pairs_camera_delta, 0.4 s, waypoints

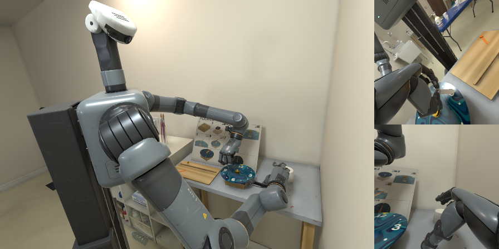R 386 235 829, 14 32 94, 64 -75 16, 96, tips 17 -13 122, 29 104 124, 6 107 125, -18 107 121. L 209 205 920, 12 95 28, 76 -27 59, 2, tips 17 -32 107, 25 -56 109, 6 -45 65, -13 -42 58. Base. Camera 592, -11 -95 -30

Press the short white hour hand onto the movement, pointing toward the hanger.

R: position x=+0 y=+0 z=+0 rotation rx=+0.1 ry=-0.1 rz=+0.0 thumb thumb_x=+0 thumb_y=+0 thumb_z=+0 index index_x=+0 index_y=+2 index_z=+0 middle middle_x=+0 middle_y=+0 middle_z=+0 ring ring_x=+0 ring_y=+0 ring_z=+0 | L: position x=+35 y=+5 z=-18 rotation rx=+5.2 ry=+34.9 rz=+10.8 grip=-2 thumb thumb_x=+1 thumb_y=-4 thumb_z=-1 index index_x=+0 index_y=+4 index_z=-2 middle middle_x=+0 middle_y=+0 middle_z=+0 ring ring_x=+0 ring_y=+1 ring_z=+1 | base forward=+0 left=+0 turn_left=+0.0
